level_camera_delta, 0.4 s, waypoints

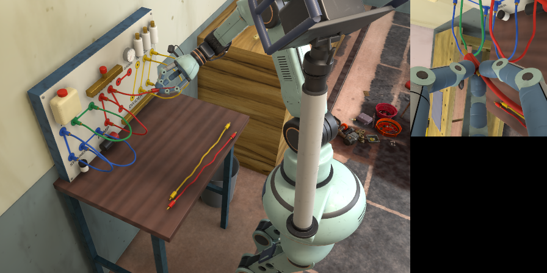R -145 828 1086, -77 43 -48, 43 90 12, 5, tips 0 -13 145, 9 4 145, -7 4 145. Base. Camera 1948, 0 70 72, 100 -1 0

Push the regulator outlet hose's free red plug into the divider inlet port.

R487513561474548497495t500502499i487495493m517499491 B500500500
